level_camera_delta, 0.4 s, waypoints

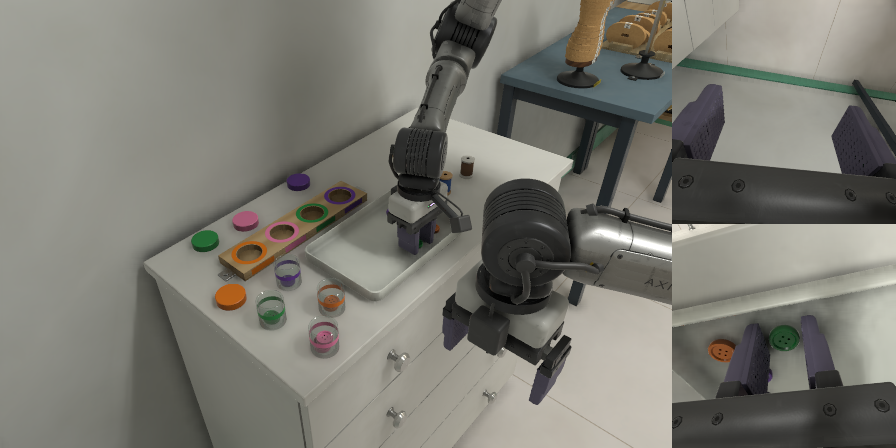R 111 600 734, 0 100 0, -72 0 -69, 30. L 152 476 375, 0 100 0, 72 0 -69, 94. Base. Camera 618, -3 61 79, 100 5 0

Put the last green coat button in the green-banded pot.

R500495500500500500491 B500500500
